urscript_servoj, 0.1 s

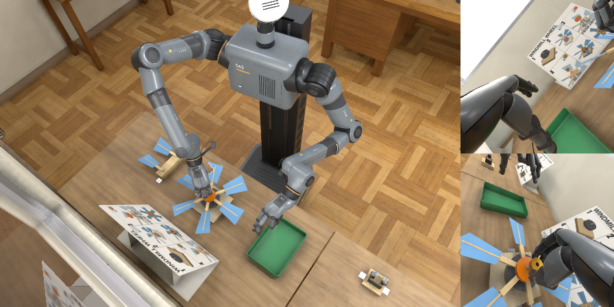R joints 110 45 -130 105 -126 11 -109, 501 -38 133, 0 1 -100, 72 70 0, 21, tips 16 28 123, 25 66 125, 6 66 125, -13 42 57. L joints -13 30 -8 129 18 -50 0, 527 264 177, 41 3 -91, -86 35 -37, 96, tips 17 13 122, 29 -106 123, 6 -107 125, -13 -41 67. Torso joints 681. Base. Camera 948 499 1397, -42 -36 -83, -52 85 -10
servoj([1.9283, 0.7802, -2.2608, 1.8272, -2.1916, 0.1997, -1.9029]) # right
rq_move(198) # right
set_thumb([0.016, 0.028, 0.123]) # right
set_index([0.025, 0.066, 0.125]) # right
set_middle([0.006, 0.066, 0.125]) # right
set_ring([-0.013, 0.042, 0.057]) # right
servoj([-0.2229, 0.5238, -0.1390, 2.2601, 0.3217, -0.8714, 0.0071]) # left
rq_move(0) # left
set_thumb([0.017, 0.013, 0.122]) # left
set_index([0.029, -0.106, 0.123]) # left
set_middle([0.006, -0.107, 0.125]) # left
set_ring([-0.013, -0.041, 0.067]) # left
set_torso([0.681])
set_base([0.000, 0.000, 0.0000])

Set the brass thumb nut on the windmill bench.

servoj([1.8904, 0.8884, -2.1776, 1.9333, -2.2605, 0.3701, -1.8038]) # right
rq_move(238) # right
set_thumb([0.019, 0.045, 0.119]) # right
set_index([0.024, 0.058, 0.123]) # right
set_middle([0.006, 0.057, 0.122]) # right
set_ring([-0.013, 0.041, 0.057]) # right
servoj([-0.2229, 0.5247, -0.1380, 2.2621, 0.3225, -0.8731, 0.0077]) # left
set_ring([-0.013, -0.040, 0.067]) # left
set_base([0.000, 0.000, -0.0002])
